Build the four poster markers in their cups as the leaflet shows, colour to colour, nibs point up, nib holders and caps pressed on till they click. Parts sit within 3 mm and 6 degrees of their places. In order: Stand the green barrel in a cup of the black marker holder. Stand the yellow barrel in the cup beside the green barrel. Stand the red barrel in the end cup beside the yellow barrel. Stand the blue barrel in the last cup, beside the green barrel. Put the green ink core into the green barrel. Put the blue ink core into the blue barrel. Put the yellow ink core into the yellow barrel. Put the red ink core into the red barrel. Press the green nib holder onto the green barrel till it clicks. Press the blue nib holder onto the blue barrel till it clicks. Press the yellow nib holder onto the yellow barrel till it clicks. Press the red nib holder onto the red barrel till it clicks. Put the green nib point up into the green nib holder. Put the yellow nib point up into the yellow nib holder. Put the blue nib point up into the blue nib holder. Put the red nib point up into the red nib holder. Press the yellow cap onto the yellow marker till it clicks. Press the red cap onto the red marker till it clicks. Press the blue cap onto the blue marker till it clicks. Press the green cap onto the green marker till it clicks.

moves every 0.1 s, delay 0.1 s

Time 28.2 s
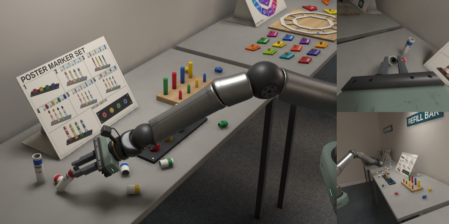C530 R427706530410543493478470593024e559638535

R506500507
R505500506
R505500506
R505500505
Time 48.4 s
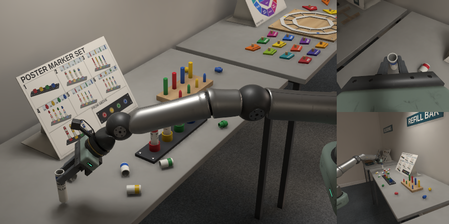C530 R419701519424564488484499599025e553654536

R516454518500505499500
R522460526501507500500
R526467532501508500500e527450495
R529473534500509499500
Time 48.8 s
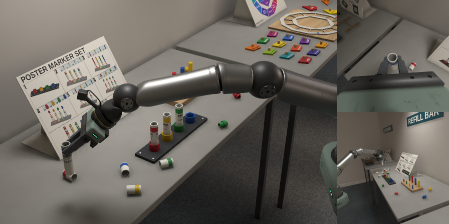C530 R426682527424564494491499600025e561635536

R531477537500510499500
R532480540500509500500
R533484540500509500500
R533487540500509499500
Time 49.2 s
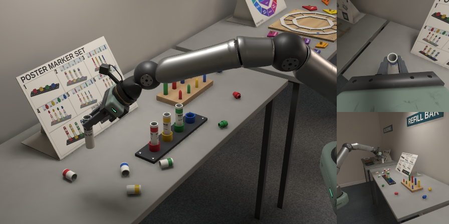C530 R438672540424565503503499600025e574616535

R533490540501509499500
R533491541501509499500
R534493541500509500500
R534495541500509500500
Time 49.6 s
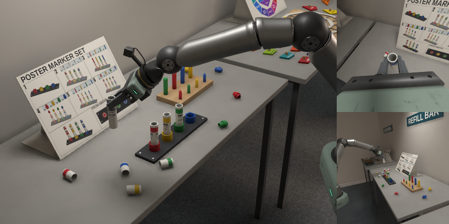C530 R456666560425565515518499598025e586604537

R534497541500509499500
R534498541500509499500
R534500541500509499500
R534502541500509500500
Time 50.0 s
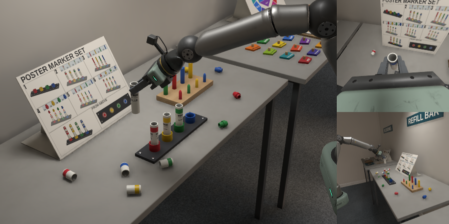C530 R472665578428565525532499595025e596596540

R534504541501509500500
R534506541501509500500
R533508541500510499500
R533510541500509499500
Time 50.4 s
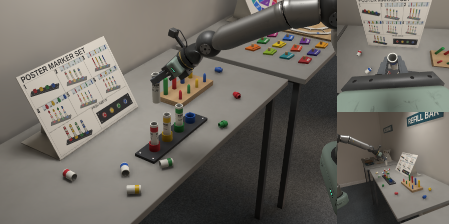C530 R488666596432565535544499590025e604592542

R533514539500509500500
R533518539500509500500
R531522537500509500500
R529527535500509500500
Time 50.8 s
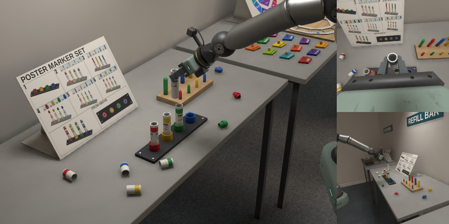C530 R503673613438565543556499583025e607590546

R523535528500507499500
R518540521500505499500
R510537512
R504529504
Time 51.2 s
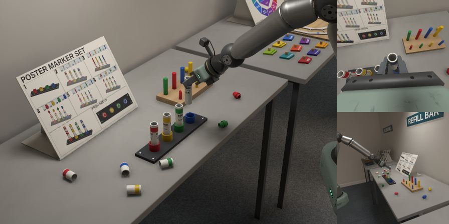C530 R514687626443565550565499576025e602592552

R501516501500500500500
hold
R500500499
hold
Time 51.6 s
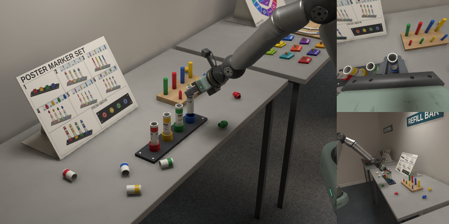C530 R515695627443565550566499576025e598594556

hold
hold
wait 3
R501505499
R501509499501500501500
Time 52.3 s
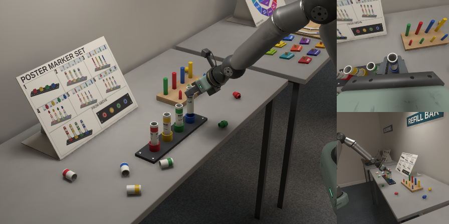C530 R515696627443565550566499576025e598594555

R500510500
R500509500
R500511500
R500514500
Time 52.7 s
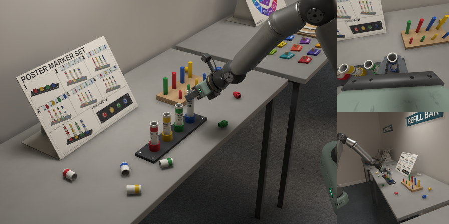C530 R515700627443564551566499576025e595596556

R500512500
R500508500
R500504500
hold
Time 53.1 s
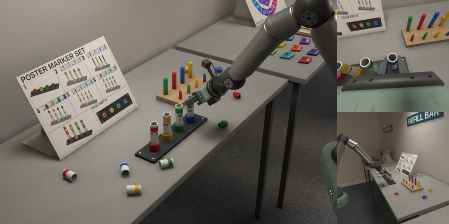C530 R515705627443564551566499576025e592598558

hold
R500500500500500500519
hold
hold
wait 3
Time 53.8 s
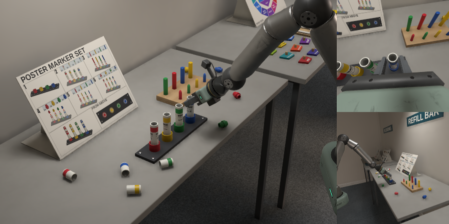C530 R515705627443564551566499576044e592598558

hold
hold
R500489500
R500476501499500499496
R498464505497499497500
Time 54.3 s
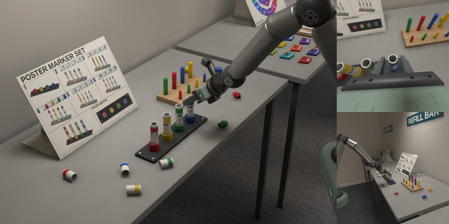C530 R515701627443565551566499576044e593597557

R495459512496499495500
R490462522495500494500
R486469530494500493500
R483481538494499493500e489507528
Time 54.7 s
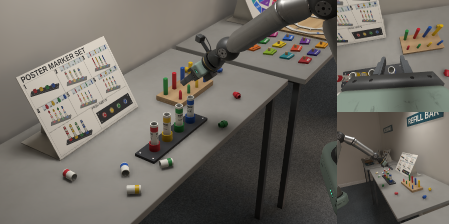C530 R512685634448572546565499576040e601592559

R481493541495499493500e479515530
R479504542494499493500e473522534
R480510543494499494500
R481517541495499494500
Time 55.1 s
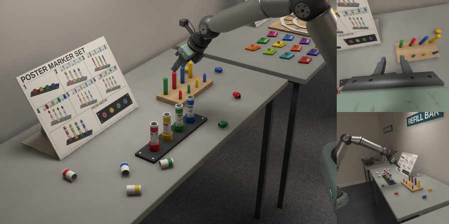C530 R504683653456581538564499577040e594598573

R481522539495499494500
R482527536495499494500
R485529531495499494500
R488526520497499496500
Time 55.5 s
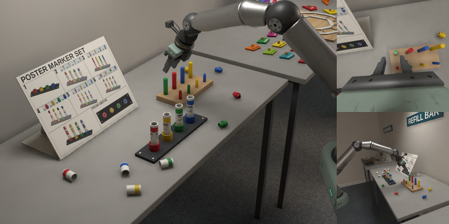C530 R497693670464588530563499578040e581614589

R493521512499500499500
R497511505
hold
hold
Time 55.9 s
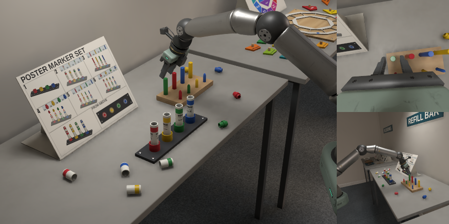C530 R494701675466590527562500578040e576625597

hold
R498508501
R497515501
R498513501
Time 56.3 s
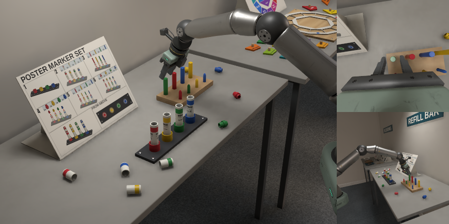C530 R494703675466590528562500578040e576625597

R499506501
hold
R500501500
R500500499500500500460
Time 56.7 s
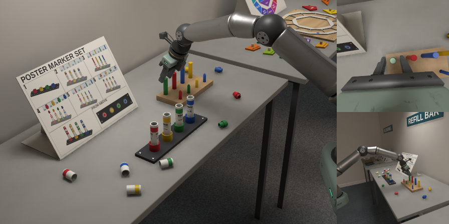C530 R493706675466590528562500578040e575627598

hold
R500500500
hold
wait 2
R500487500
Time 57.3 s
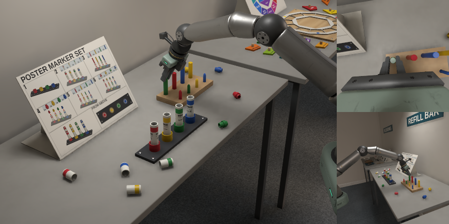C530 R493706675466590528562500578016e575627598

R500472499500499500500
R502459492500497500500
R504455484500494500500
R506457472500491500500
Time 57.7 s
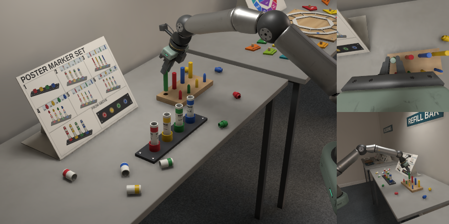C530 R493695674465590527561500580016e577623596

R508464462500490499500
R509471456500490499500
R509476452499489500500
R510481450499489500500
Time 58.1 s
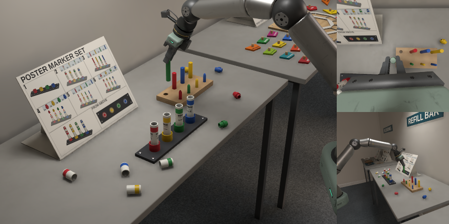C530 R496678658462590522548499588016e586609587

R511485449499489499500
R511490448499489499500
R511494448500489500500
R511500447500489500500
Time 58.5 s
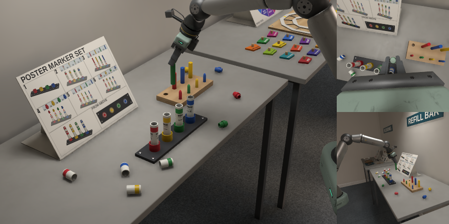C530 R500671635459590514533500594016e597597577

R511507451499490499500
R507514464499493499500
R504516479500497500500
R502511491500499500500
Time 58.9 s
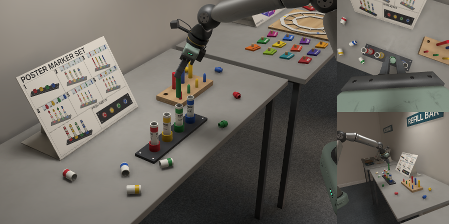C530 R504674614457590508519500598016e605592570

hold
hold
R500500500
R500501500
R500504500
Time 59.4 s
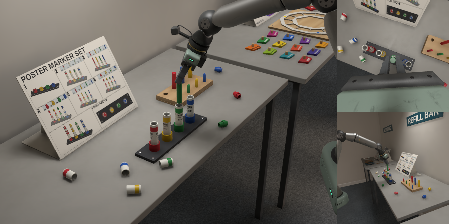C530 R505677612457590508518500598016e605592569

R500507500
R500508500
R500509500
R500513500
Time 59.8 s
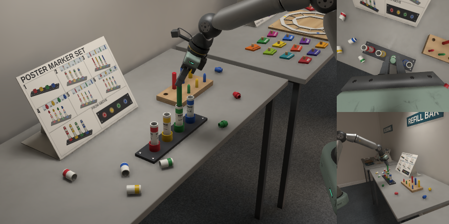C530 R505679612457590508518500598016e604592569

R500518500
R500524500
R500528501
R500528500
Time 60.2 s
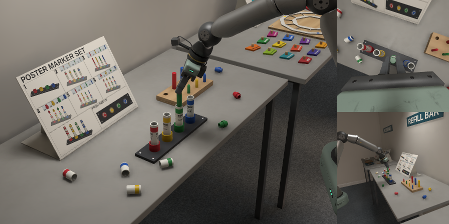C530 R505687612457590508518500598016e602593571

R500523500
R500515500
R500508500
hold
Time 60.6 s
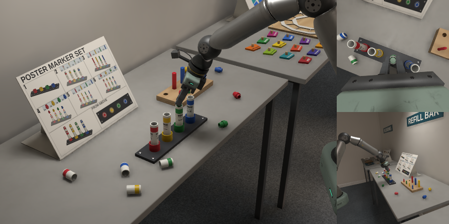C530 R505698612457590508518500598016e598596573

hold
hold
R500500500500500500520
hold
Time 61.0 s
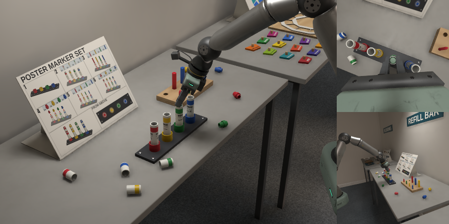C530 R505698612457590508518500598017e598596573

hold
hold
hold
hold
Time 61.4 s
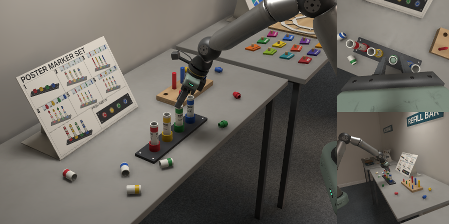C530 R505698612457590508518500598036e598596573

R500488504
R501478512500501500504
R503477528500505500500e503498500
R503482543500509500500
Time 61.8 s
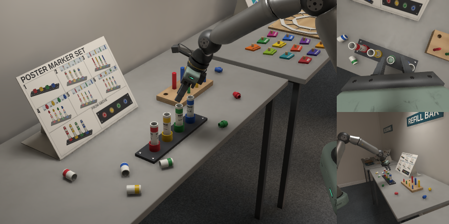C530 R505692616457590509520500598040e599595573

R503488550500511500500
R504493554500512500500
R503496554500512500500
R503498553500511500500
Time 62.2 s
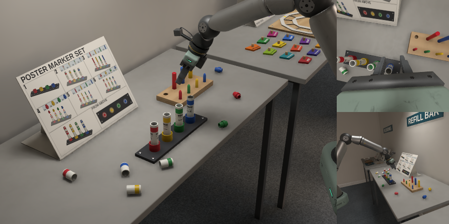C530 R507687638460590515536500593040e597597578

R504501553501512500500
R503503553501512500500
R503504553500512500500
R504506554500512501500
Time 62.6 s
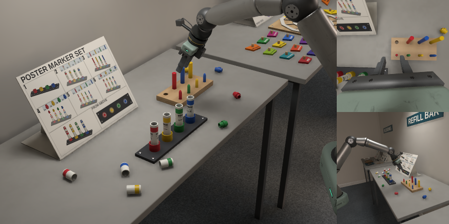C530 R509688662463590523552500585040e591604586

R503508553501511501500
R502511552501511500500
R502516550500512500500
R501519546500511500500
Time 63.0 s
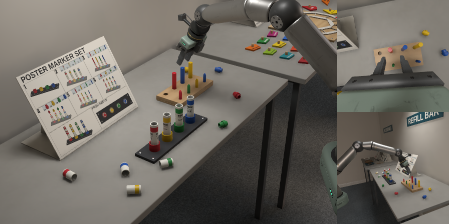C530 R511692686468590529567500574040e585616598

R500520534501507500500
R499520520501503501500
R499511508
R499503502
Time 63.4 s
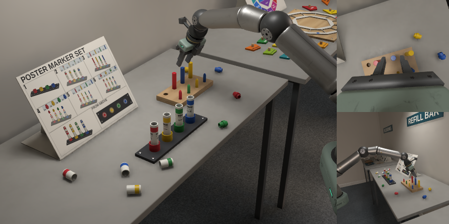C530 R512701699470590532573500568040e581628608

hold
hold
R499508501
R498515502
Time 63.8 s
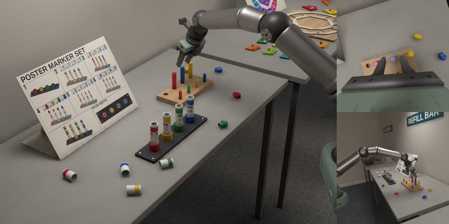C530 R511701699470590532573500568040e581629608

R499514502
R500507501
hold
hold
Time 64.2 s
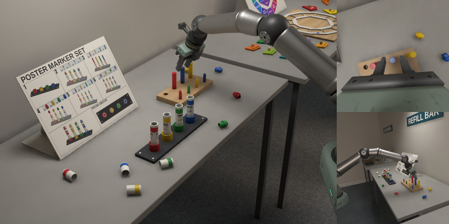C530 R511706700470590532573500568040e580632610

R500500500500500500460
hold
hold
hold
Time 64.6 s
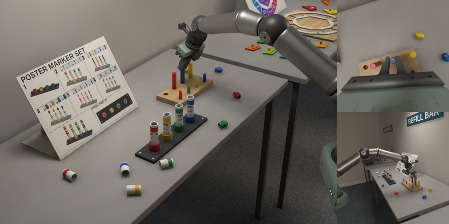C530 R511706700470590532573500568017e580632610

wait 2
R500487500
R500473499
R501462492500497500500
R501458484500495500500
